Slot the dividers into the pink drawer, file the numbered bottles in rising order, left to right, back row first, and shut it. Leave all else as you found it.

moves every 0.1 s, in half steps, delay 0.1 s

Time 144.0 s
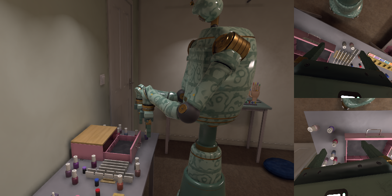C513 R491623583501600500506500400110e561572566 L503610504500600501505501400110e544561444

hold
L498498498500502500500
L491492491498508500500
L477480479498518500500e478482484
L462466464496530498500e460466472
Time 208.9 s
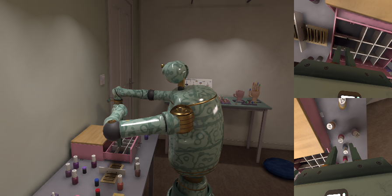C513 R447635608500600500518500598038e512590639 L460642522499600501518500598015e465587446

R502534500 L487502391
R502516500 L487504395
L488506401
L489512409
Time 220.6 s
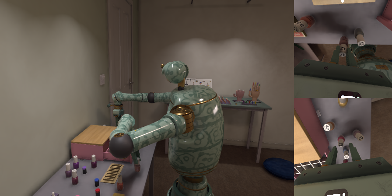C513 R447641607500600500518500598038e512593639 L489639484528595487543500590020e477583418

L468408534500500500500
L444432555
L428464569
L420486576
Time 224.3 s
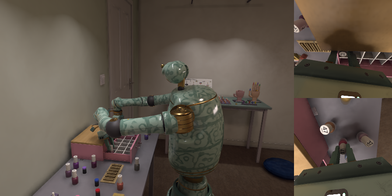C513 R446651606500600500518500598019e512598637 L448646526528595487543500590031e464589468

R502434500 L507454495
R504414498 L517448488500498502500
R503398492 L541454473502492504500
R504392479 L563466456503488506503
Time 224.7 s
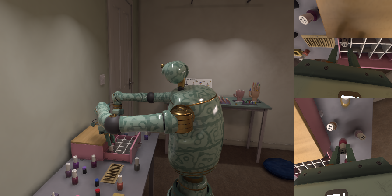C513 R447635605499600500518500598019e510589638 L451637524526596488540500591031e463583462

R503398459 L578480444503486506500
R505410439 L586488441503484506500
R506442415 L586496441503484506500
R508472396 L586500441503484506500
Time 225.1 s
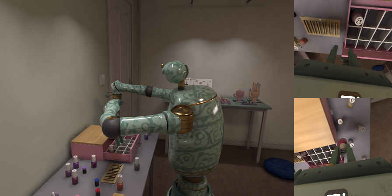C513 R447617593500600500518500598019e505577634 L468634512522597493530500595034e465580443

R507490388 L582504444501486506500
R507496386 L576508447501486506503
R507502388498500500500 L569514454500488504500e524514447
R507506390 L560520459500490502500
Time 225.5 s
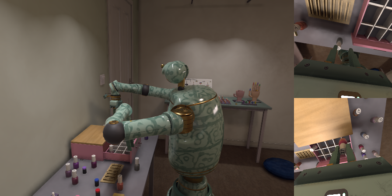C513 R448616570500600501518500598019e496574622 L483635501518598496521500598037e470581430

R506512397 L537524473500494502500
R505520405 L519524488
R504532415 L506516497
R503544427
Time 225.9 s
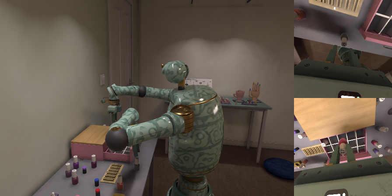C513 R449620549500600500518500598019e490575608 L488640497517599497518500598037e472584426

R504554447
R502558466
R502552482
R501538492
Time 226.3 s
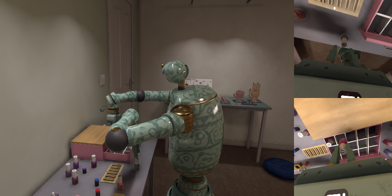C513 R449632541500600500518500598019e488583602 L488640497517599497518500598037e472585426

R502518500
hold
hold
R500500500
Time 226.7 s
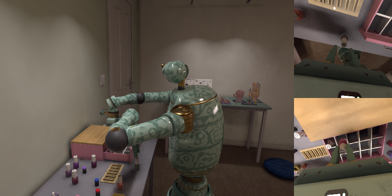C513 R449634541500600500518500598019e488585602 L488640497517599497518500598037e472584426

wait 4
R502498500
R502496500
hold
hold
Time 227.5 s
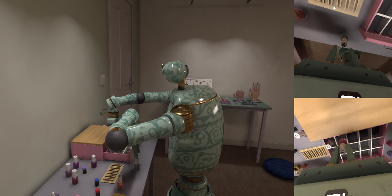C513 R449634541499600500518500598019e488585602 L488640497517599497518500598037e472584426

hold
R501514494
R503530490500498500500
R501546490
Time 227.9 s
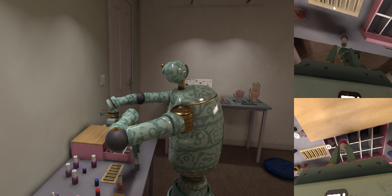C513 R449637540500600500518500598019e488587601 L488640497517599497518500598037e472585426

R501554494
R502548498
R502534500
R502522500
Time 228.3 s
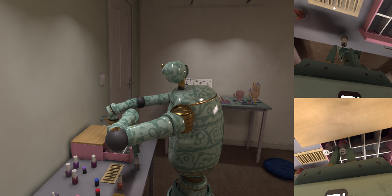C513 R449647539500600500517500599019e489593600 L488640497517599497518500598037e472584426

R500514500
hold
hold
hold
R502502500500500498511
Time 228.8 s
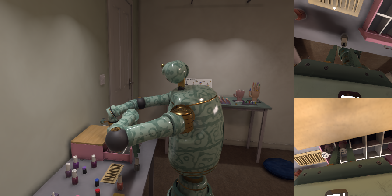C513 R449649539500600500517500599019e489594600 L488640497517599497518500598037e472585426

R502500500
R500500500500500500500
R500496500 L502498500
hold
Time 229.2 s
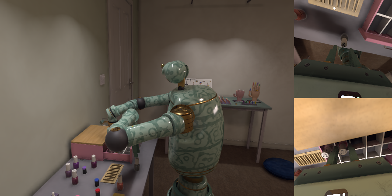C513 R449649539500600500517500599030e489594599 L488640497517599497518500598037e472584426

R502492500
R502478500
R502464502
R507452509
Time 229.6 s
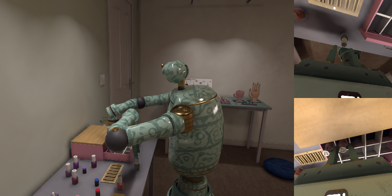C513 R449645539500600500517500599030e488592600 L488640497517599497518500598037e472584426

R518448520500500498500
R539456544500500496500
R560468565499500494503
R572480580499500492500
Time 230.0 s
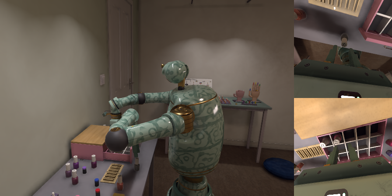C513 R457636547502600499517500599033e491585611 L488640497517598497518500598037e472584426

R577488586499500492500
R579496585499500490500
R579500585499500490500
R579500585499500490500e566504583
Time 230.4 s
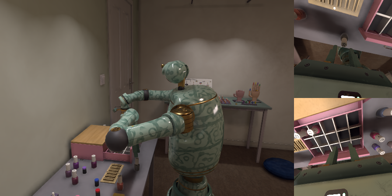C513 R473634564507600498517501599033e502584630 L488640497517598497518500598037e472584426

R576500584501500492503
R576502584501500492500
R574502582499500492500
R572506578499498490500
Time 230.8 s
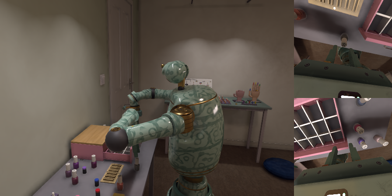C513 R488634582511599497517501598036e519584646 L488640497517598497518500598037e472584426

R565508573
R560514565501500492500
R553518558
R537524538500500496500
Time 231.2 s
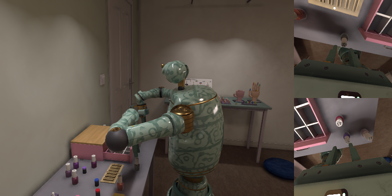C513 R501637595516599497517500599036e536584655 L488640497517598497518500598037e472584426

R518524518
R505516505
R500506502
hold
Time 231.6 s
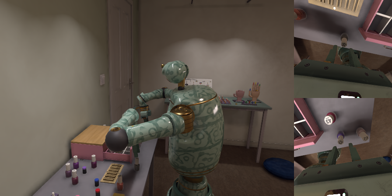C513 R503641598517599497517500599036e540586656 L488640497517598497518500598037e472584426

hold
hold
R497512494
R495526491500500498500
R495540493
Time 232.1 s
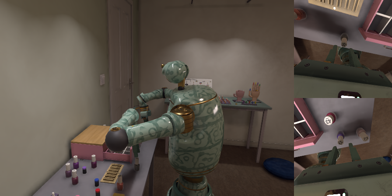C513 R503642597517599497517500599036e538587655 L488640497517599497518500598037e472584426

R498546496
R500540498
R500528498
R500514500
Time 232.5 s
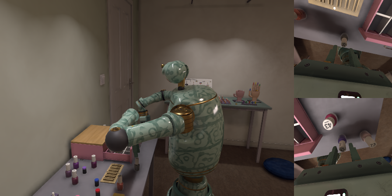C513 R502651596518598497517500599036e538592654 L488640497517599497518500598037e472584426

hold
hold
hold
R500500500500500502463
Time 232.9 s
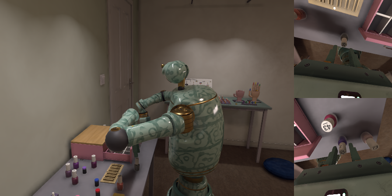C513 R502652596518598497517500599036e538592654 L488640497517599497518500598037e472584426

hold
R502500498500500500500
hold
R502490500
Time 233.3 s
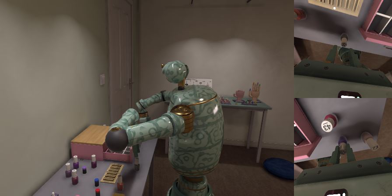C513 R502652596517598497517500599020e538592654 L488640497517599497518500598037e472584426

R502474500
R500452500
R500430500
R495414495
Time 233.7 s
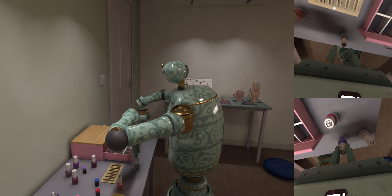C513 R502643596517599497517500599020e538587655 L488640497517599497518500598037e472584426

R486404484
R470406469
R452418455
R439438443
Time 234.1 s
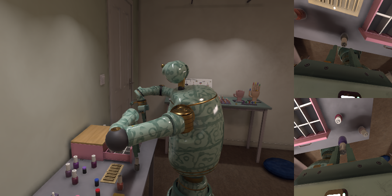C513 R496625591517598497517500599020e528578651 L488640497517599497518500598037e472584426

R430456434
R425472428
R423486427
R421496429
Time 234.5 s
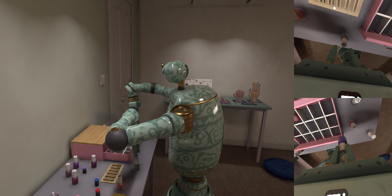C513 R480618577518598497517500599020e509573638 L488640497517599497518500598037e472584426

R423502429
R425506430
R428514434
R434522439
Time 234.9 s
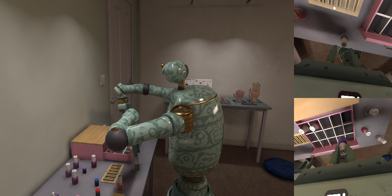C513 R464619562518598497517500599020e496573622 L488640497517599497518500598037e472584426

R439532445
R450542456
R462552466
R478552481
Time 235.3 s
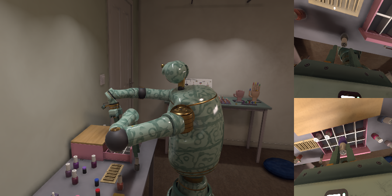C513 R453627552518598497517500599020e490579609 L488640497517599497518500598037e472584426

R491544491
R498530498
hold
hold
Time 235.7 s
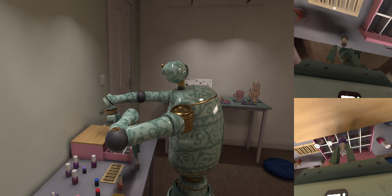C513 R452634551517598497517500599020e490584608 L488640497517599497518500598037e472584426

hold
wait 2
R502516502 L500512502
R502532502 L500526502
R500550502 L500540502
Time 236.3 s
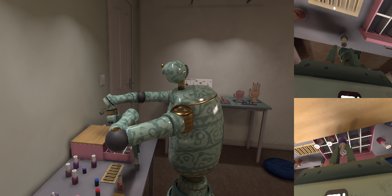C513 R452636551517598497517500599020e490586608 L488642497517599497518500598037e472586426

R500554500 L502544502
R500548498 L502538500
R500534500 L502526500
R502522500 L500514500
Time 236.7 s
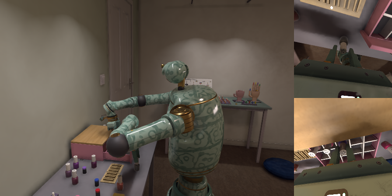C513 R452646551517598497517500599020e491593607 L488650497517598497518500598037e473592427

R502514500
L500500500
hold
hold
